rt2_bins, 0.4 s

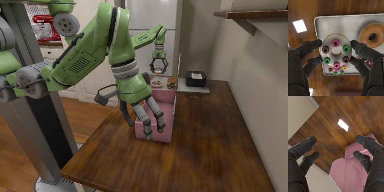R 596 -261 176, 24 -1 -97, -73 66 -18, 75, tips 18 -45 147, 18 45 147, -18 46 147, -18 -45 147. L 551 431 84, 0 0 -100, 100 -6 0, 53, tips 19 34 146, 18 -35 146, -18 -33 146, -18 34 146. Base. Camera 669 -565 444, -20 85 -49, 98 21 -3

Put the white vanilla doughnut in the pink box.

0 128 128 128 128 128 128 103 128 128 128 128 128 128 128 128 128 128 128 128 134 52 150 128 123 131 180 128 128 128 128 126 129 128 127 129 128 129 129 128 128 128
